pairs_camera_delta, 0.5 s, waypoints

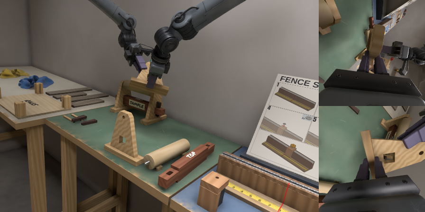R -36 -93 966, -29 64 71, 7 -73 68, 19. L -73 -160 1041, 40 76 -52, 29 -64 -71, 18. Base. Camera 418, 10 -95 -29

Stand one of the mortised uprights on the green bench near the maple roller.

R: position x=+0 y=-1 z=+0 grip=+21 | L: position x=+0 y=+0 z=+0 rotation rx=+0.0 ry=+0.0 rz=+0.0 grip=-17
